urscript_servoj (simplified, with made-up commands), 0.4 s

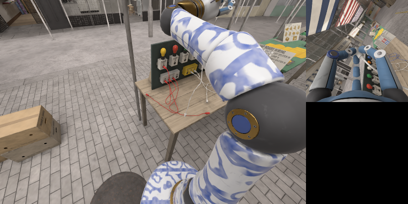R joints 34 5 53 84 77 -73 91, 569 -108 735, 57 -80 17, 10 -13 -99, 11, tips 0 -11 144, 13 5 146, -15 6 146. Torso joints 568. Base. Head 0 46. Camera 20 151 774, 70 0 -72, 0 -100 0
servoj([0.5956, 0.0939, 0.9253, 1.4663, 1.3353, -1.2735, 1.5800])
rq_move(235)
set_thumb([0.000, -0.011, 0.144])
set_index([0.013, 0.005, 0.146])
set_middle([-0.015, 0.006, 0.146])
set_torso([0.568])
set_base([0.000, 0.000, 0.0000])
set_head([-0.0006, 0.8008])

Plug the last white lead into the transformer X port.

servoj([0.5960, 0.0941, 0.9249, 1.4655, 1.3359, -1.2732, 1.5797])
rq_move(255)
set_thumb([0.000, -0.010, 0.144])
set_index([0.006, 0.004, 0.143])
set_middle([-0.009, 0.005, 0.144])
set_base([0.011, -0.031, 0.0286])
set_head([-0.0027, 0.8003])
